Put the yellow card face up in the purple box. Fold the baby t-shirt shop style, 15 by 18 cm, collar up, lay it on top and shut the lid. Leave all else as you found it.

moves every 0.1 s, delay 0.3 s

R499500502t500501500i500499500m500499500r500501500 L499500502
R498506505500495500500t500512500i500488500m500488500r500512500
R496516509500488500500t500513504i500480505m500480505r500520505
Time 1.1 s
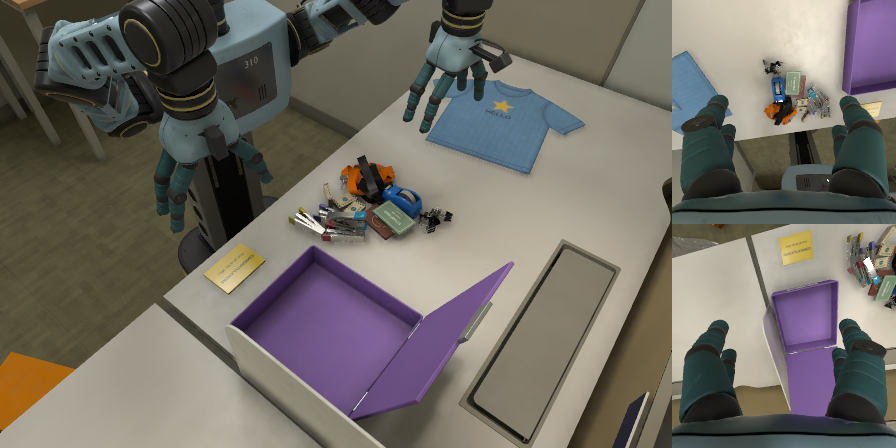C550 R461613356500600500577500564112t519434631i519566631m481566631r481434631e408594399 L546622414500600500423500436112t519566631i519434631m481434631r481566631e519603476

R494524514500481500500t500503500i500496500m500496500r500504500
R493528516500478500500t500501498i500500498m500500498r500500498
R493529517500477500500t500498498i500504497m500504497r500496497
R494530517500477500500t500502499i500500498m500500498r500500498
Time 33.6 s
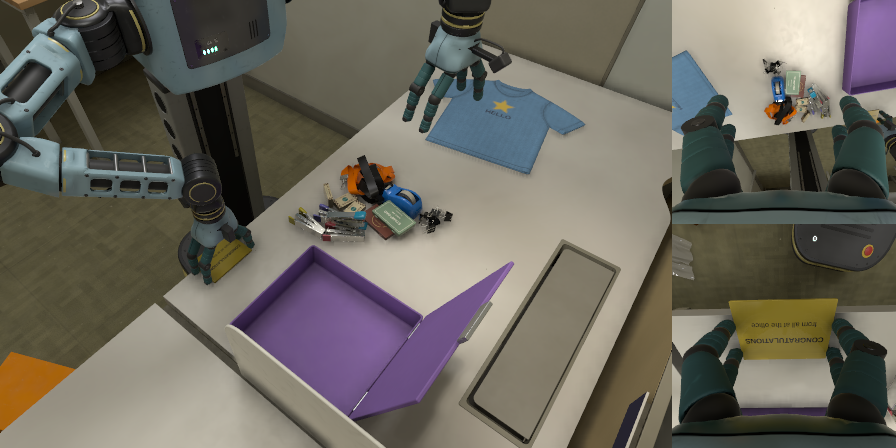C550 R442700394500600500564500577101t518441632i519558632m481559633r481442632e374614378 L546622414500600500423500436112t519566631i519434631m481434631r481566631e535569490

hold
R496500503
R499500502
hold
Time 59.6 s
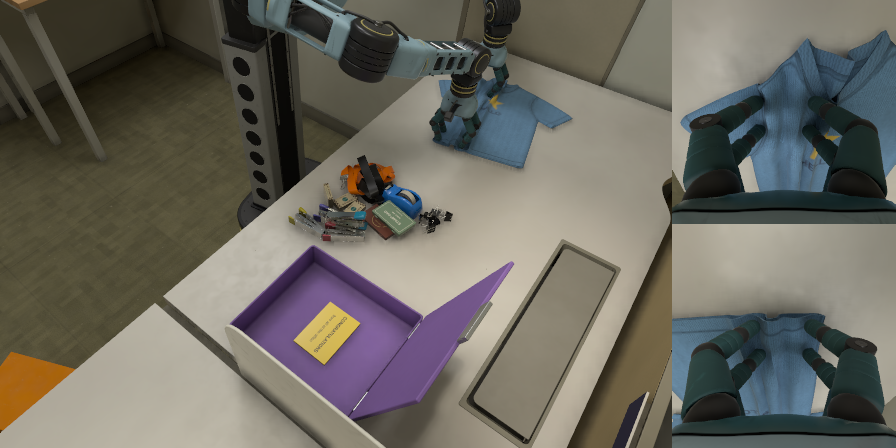C550 R575700488500600500413500549050t518466631i519531631m481532631r481468631e515618449 L605700542500600499587500451050t519535631i519468630m481468631r481533631e584606604

Rt500526494i500463489m500463489r500538489 Lt500474494i500538488m500539488r500460489
Rt500535489i500452478m500452478r500548478 Lt500466489i500548477m500549477r500451478
Rt500525491i500466482m500465482r500534482 Lt500475491i500534482m500535482r500465482
Rt500507498i500490495m500486493r500514493 Lt500493498i500510495m500514493r500486493
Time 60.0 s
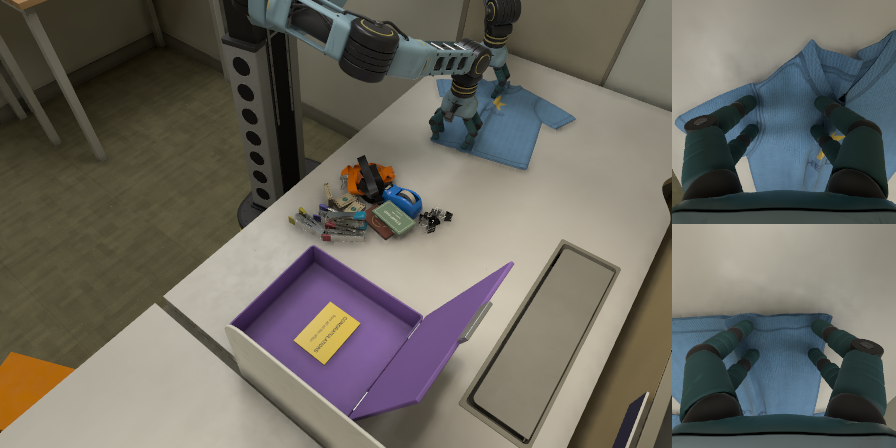C550 R575700488500600500413500549055t518463631i519533631m481534631r481465631e515618449 L605700542500600499587500451054t519537631i519467631m481465631r481536631e584606604

Rt500494503i500510505m500505502r500495503 Lt500506503i500490506m500494503r500504503
Rt500485505i500525508m500520506r500480506 Lt500515505i500475509m500480507r500519506
Rt500483505i500528508m500523506r500478506 Lt500516505i500472508m500477507r500521506
Rt500484504i500520505m500519504r500481504 Lt500515503m500480504r500521504
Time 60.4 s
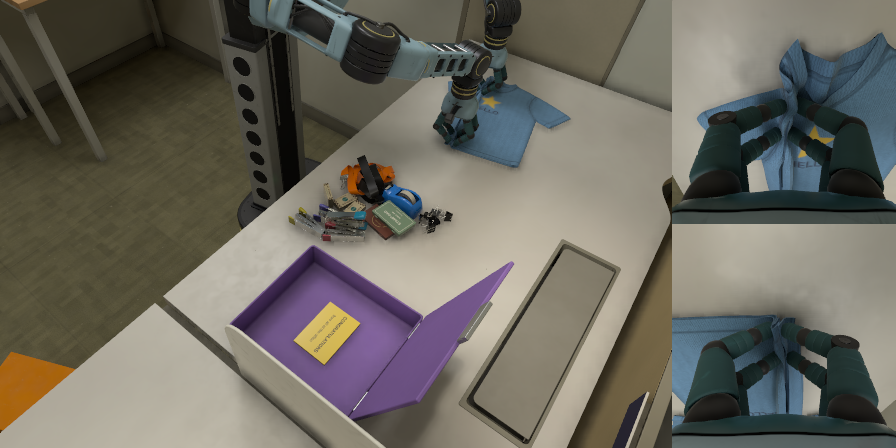C550 R576701488500600500413500549003t519485626i519504622m481509625r481490625e515618449 L606701542500600499587500451004t519515626i519496622m481491624r481511625e584606604

Rt500488502i500512502m500511502r500487502 Lt500511502i500486502m500485502r500516502
Ri500508501m500507501r500491501 Li500491501m500489501r500511501
Rt500498500i500502500m500501500r500498500 Lt500502500i500497500m500497500r500504500
Rt500513497i500483496m500483496r500518496 Lt500487497i500518496m500519496r500480496
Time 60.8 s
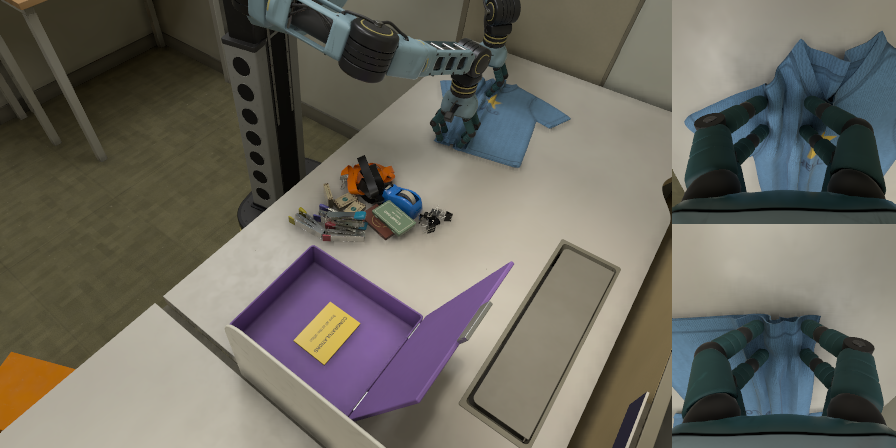C550 R575700488500600500413500549041t518470631i519527630m481528631r481472631e515618449 L605700542500600499587499451042t518530631i519472631m481473631r481529631e584606604

R499503500t500526493i500465488m500465488r500537488 Lt500474493i500537487m500538487r500461487
R499502500t500534487i500455476m500454476r500547476 L499502500t500467487i500547476m500548476r500451476
Rt500523491i500469484m500468484r500532484 Lt500476491i500533483m500533483r500466483
Rt500511498i500487496m500483494r500517494 L498500500t500489497i500514495m500518493r500482493
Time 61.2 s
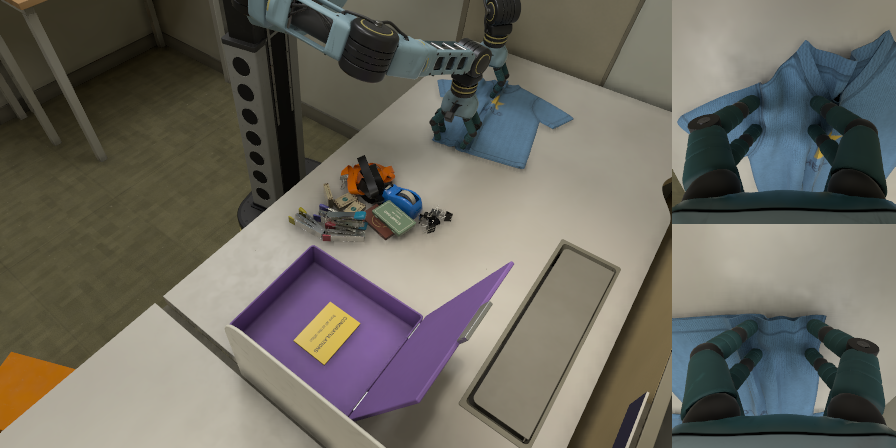C550 R575700488500600500413500549045t518467631i519529630m481530631r481469631e515618449 L605700542500600499587500451047t518533631i519470631m481469631r481534631e584606604

R498500500t500505501i500495501m500492499r500508499 Lt500495501i500507500m500509498r500490498
R499502500t500502502i500499502m500496500r500504500 L499502500t500498501i500502501m500505500r500495500
R499504500i500500501m500497500r500503500 L499503500t500499501i500500501m500502500r500497500
Rt500500501i500501502m500499501r500501501 Lt500500501i500499502m500501501r500499501
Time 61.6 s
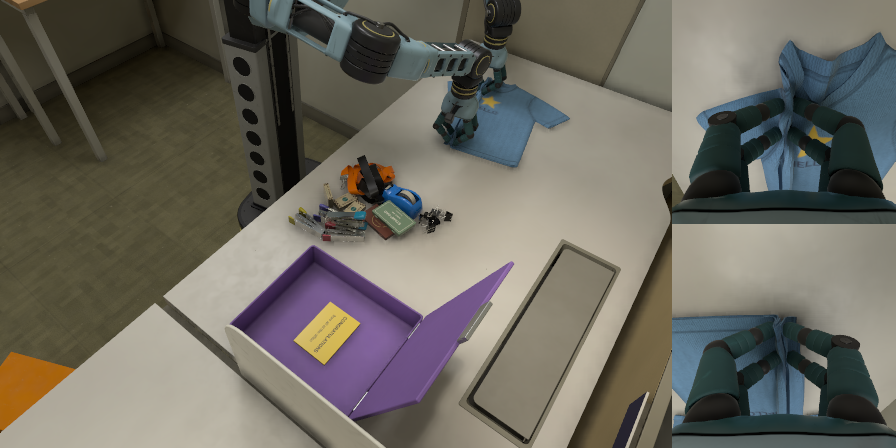C550 R576701488500600500413500549003t518487626i519506624m481509626r481490626e515618449 L606701541500600499587500451004t519513627i519494625m481491626r481511626e584606604

Ri500501502m500500501r500500501 Li500498502m500500501r500500501
Rt500497501i500505502m500503501r500497501 L500503500t500503501i500495502m500497501r500503501
R499503500t500492502i500511502m500510502r500491502 Lt500508502i500489502m500490502r500509502
Rt500489502i500516502m500514502r500487502 Lt500511503i500485503m500486503r500512503
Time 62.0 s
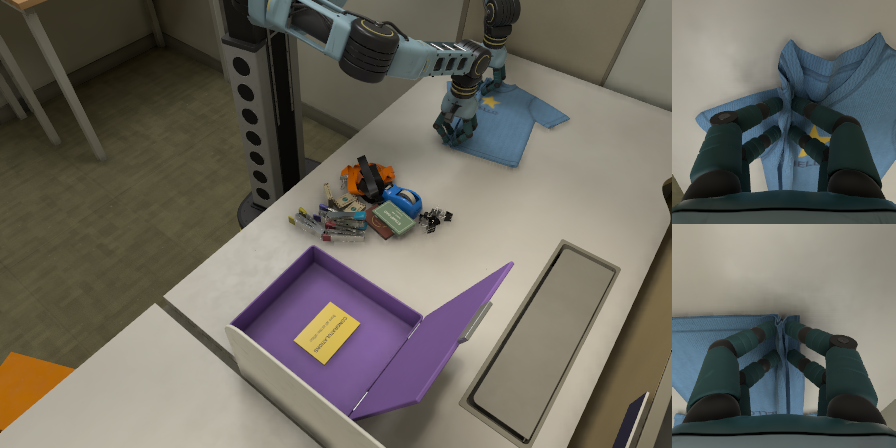C550 R575701488500600500413500549005t519487629i519508628m481510628r481489628e515618449 L605701542500600499587499451006t519514628i519492627m481490628r481512628e584606604

Rt500489502i500515502m500514502r500487502 L499503501t500511502i500485502m500486502r500512502
Rt500490502i500514502m500512502r500488502 L499503501t500509502i500487502m500487502r500511502
R500503499t500492502i500511502m500509502r500490502 Lt500508501i500489501m500489501r500509501
Rt500493501i500509501m500507501r500492501 Li500491501m500491501r500508501
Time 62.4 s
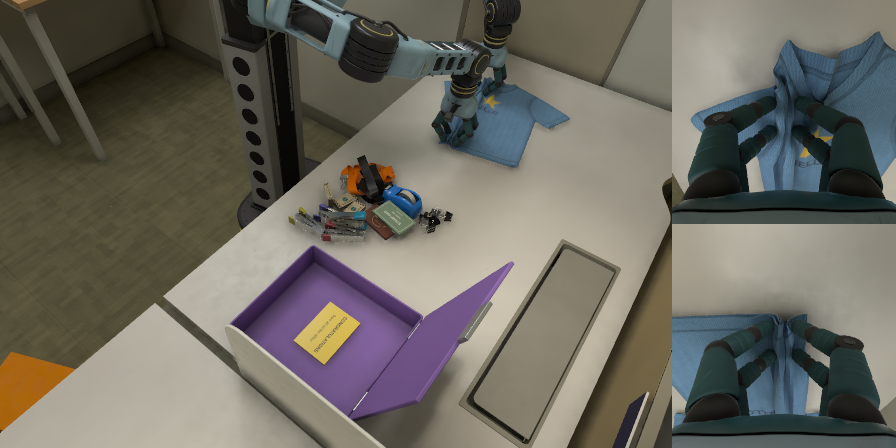C550 R575700488500600500413500549021t519481630i519517629m481519630r481482630e515618449 L605700541500600499587499451021t519520630i519483630m481483630r481518630e584606604

Rt500495501i500507501r500494501 L500503500i500493501
Rt500499500i500502500m500501500r500499500 Lt500501500i500498501m500499501r500500501
R499503500t500508498i500488498m500487497r500513497 Lt500489498i500516497m500516497r500483496
Rt500518495i500473492m500473491r500527491 Lt500478493i500532488m500532488r500468487
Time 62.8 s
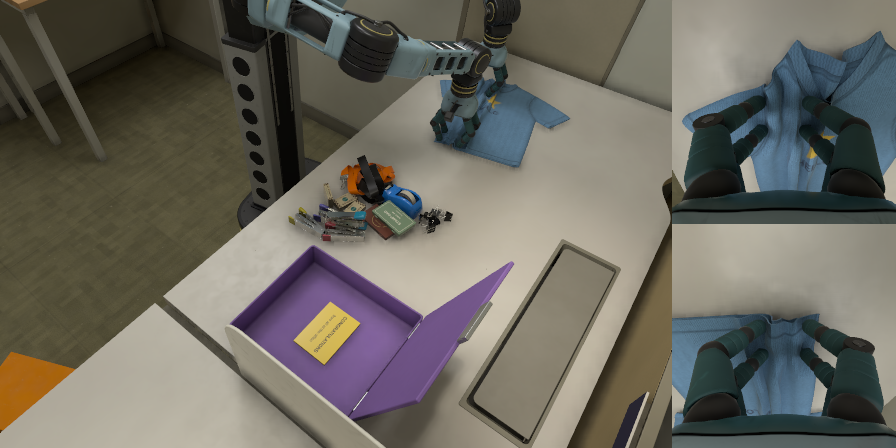C550 R575700488500600500413500549038t519473631i519528631m481527631r481473631e515618449 L605700542500600499587499451038t519527631i519473630m481473631r481527631e584606604

R499503500t500526490i500462483m500462482r500538482 Lt500471487i500542478m500542478r500459477
Rt500519493i500473487m500473487r500527487 Lt500482493i500527487m500527487r500474487
Rt500508499i500490497m500488496r500512496 Lt500492498i500513496m500514495r500486495
Rt500503501i500496500m500493499r500506499 Lt500497501i500505500m500507499r500493499
